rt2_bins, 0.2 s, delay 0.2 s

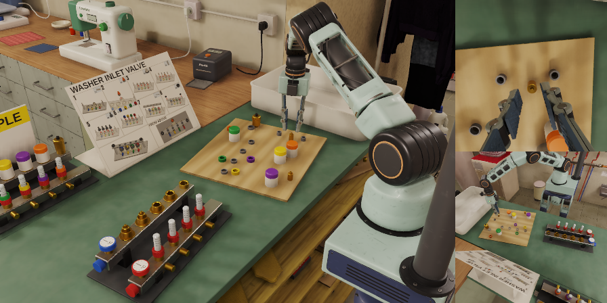R 516 -400 70, -1 0 -100, -93 -38 1, 32. Base. Camera -152 758 765, 54 -66 -52, -78 -63 -1

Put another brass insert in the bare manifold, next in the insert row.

0 128 128 122 128 128 128 197 128 128 128
